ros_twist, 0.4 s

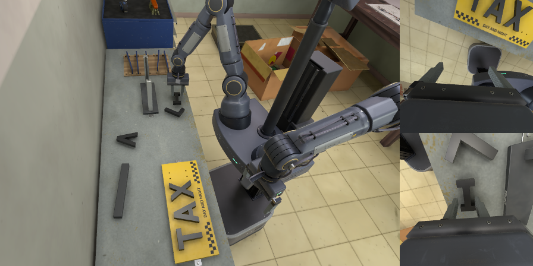R 236 -442 51, 0 0 -100, 93 -36 0, 40. L 295 287 241, 0 0 -100, 0 -100 0, 110. Base. Camera 680 485 919, -37 -54 -75, -88 46 11

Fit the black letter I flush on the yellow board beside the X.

right_twist: {linear: {x: 0.008, y: 0.005, z: -0.037}, angular: {x: 0.00, y: 0.00, z: 0.04}}
right_gripper: {position: 0.040}
left_twist: {linear: {x: -0.001, y: 0.001, z: 0.000}, angular: {x: 0.00, y: 0.00, z: 0.00}}
left_gripper: {position: 0.110}
cmd_vel: {linear: {x: 0.000, y: 0.000}, angular: {z: 0.000}}
